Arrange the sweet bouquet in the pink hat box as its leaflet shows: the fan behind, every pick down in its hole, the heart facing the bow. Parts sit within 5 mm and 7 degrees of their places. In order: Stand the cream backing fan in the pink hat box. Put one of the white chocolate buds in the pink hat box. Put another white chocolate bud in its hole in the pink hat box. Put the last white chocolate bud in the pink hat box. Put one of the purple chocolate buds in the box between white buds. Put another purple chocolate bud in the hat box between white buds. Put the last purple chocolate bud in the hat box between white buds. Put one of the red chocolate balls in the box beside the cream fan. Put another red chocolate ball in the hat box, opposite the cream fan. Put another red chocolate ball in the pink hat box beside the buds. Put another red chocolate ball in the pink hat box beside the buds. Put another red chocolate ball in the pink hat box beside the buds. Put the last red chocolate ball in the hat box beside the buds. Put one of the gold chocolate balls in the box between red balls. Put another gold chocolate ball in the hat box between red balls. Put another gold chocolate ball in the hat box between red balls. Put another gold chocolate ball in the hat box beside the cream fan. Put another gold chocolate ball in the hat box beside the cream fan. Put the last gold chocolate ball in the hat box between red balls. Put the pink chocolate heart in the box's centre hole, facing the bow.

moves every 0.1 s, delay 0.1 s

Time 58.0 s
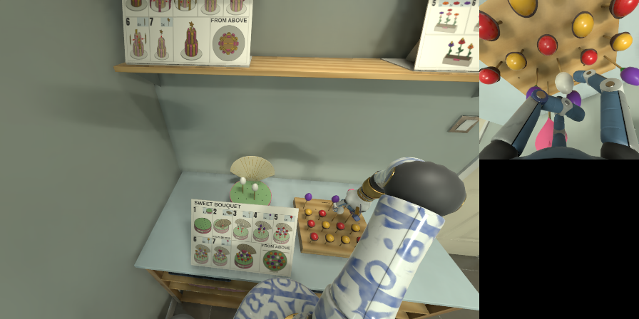C540 R617670361494597522452478585048t500528602i529517647m471517647e579559299

R500505500
hold
hold
Ri495497500m506497500
Ri496498501m504498501
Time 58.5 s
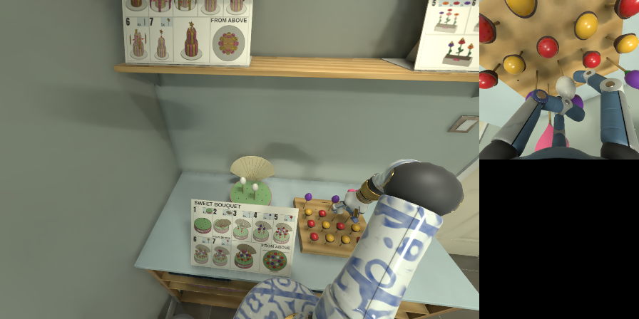C540 R617671361495597522452478585047t500528602i529517647m471517647e579560299

Ri496498501m504498501
Ri496498501m504497501
Ri496498501
Ri496498501m504497501
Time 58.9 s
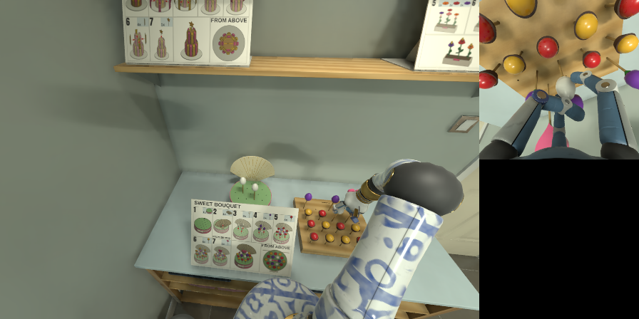C540 R617671361495597522452478585040t500528602i524514648m477513648e579560299

Ri496497501m504498501
Rm504498501
Ri496497501m505498501
Rm506498500
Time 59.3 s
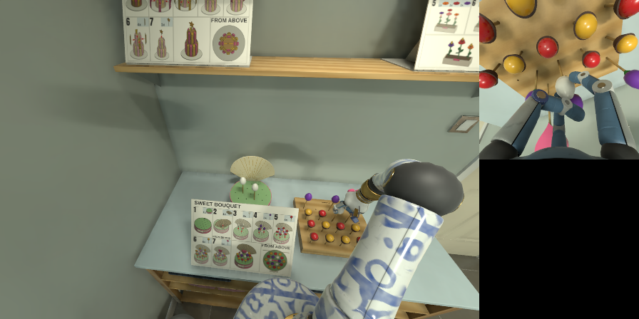C540 R617671362495597522452478585038t500528602i524513650m478512650e579560299

Ri495498500
Ri493498499
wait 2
R500501501
R500496502
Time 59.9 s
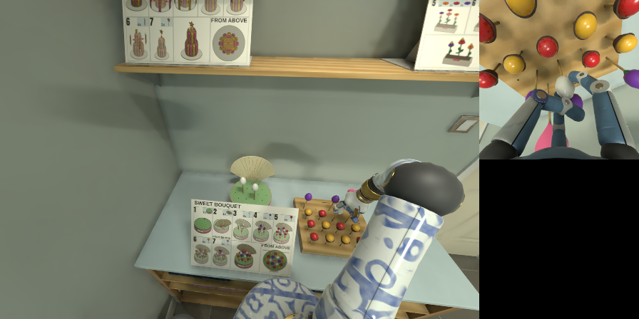C540 R617670362494597522452478585037t500528602i524512651m479512651e579560299

R500489501
R500478500
R500469500
R500461500
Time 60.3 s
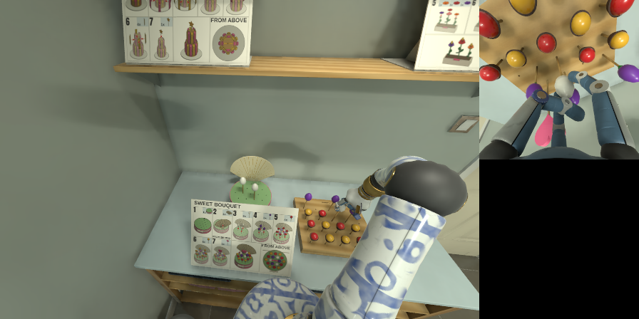C540 R617664362495597522452478585037t500528602i523512651m478511651e577558298

R500455501
R500450501
R498449501
R492455504
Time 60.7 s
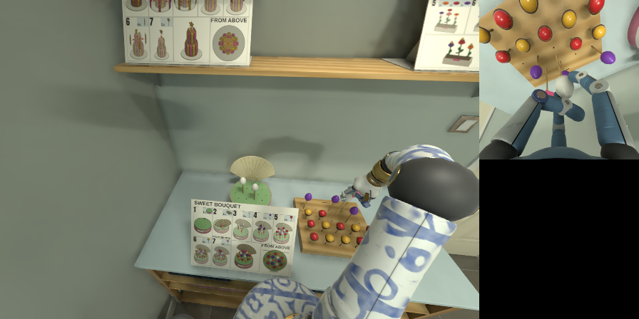C540 R617643362495597522452478585037t500528602i523512651m478511651e571551291

R483462508
R472470514
R462476518
R455484522
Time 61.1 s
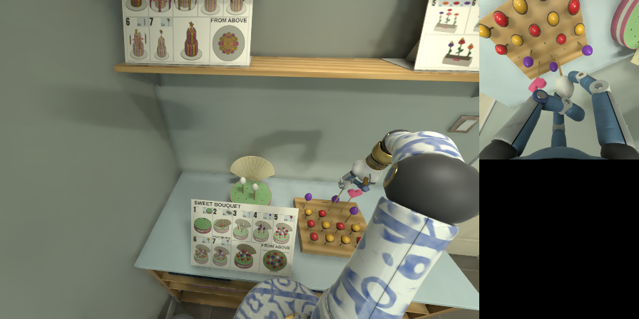C540 R606629367495597522452478585037t500528602i523512651m478511651e565547289

R451490524
R450495524
R450497523
R450499523
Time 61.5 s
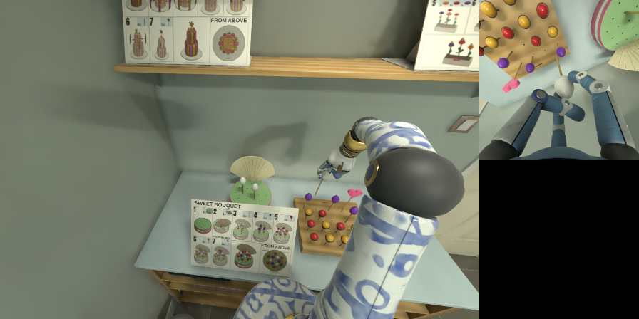C540 R585626377495597522452478585037t500528602i523512651m478511651e557546291

R450500524499500500500
R450500524
R450500524
R450500523
